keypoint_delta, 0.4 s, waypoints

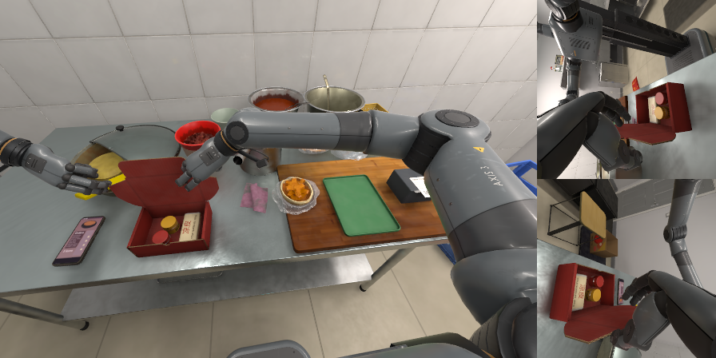R -195 401 394, -49 77 41, -65 -1 -76, 54, tips 17 11 123, 27 82 125, 6 82 125, -13 41 67. L -465 397 377, 40 76 51, -79 1 61, 54, tips 17 -12 124, 27 -82 125, 6 -82 124, -13 -40 67. Base. Head -8 46. Camera 626, 0 72 69, 100 0 0

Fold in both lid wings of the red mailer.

R512499537497496505495498495t500500500i500500500m500500500r500500500 L525506522496500503503500498t500500500i500499500m500500500r500500500 B500500500
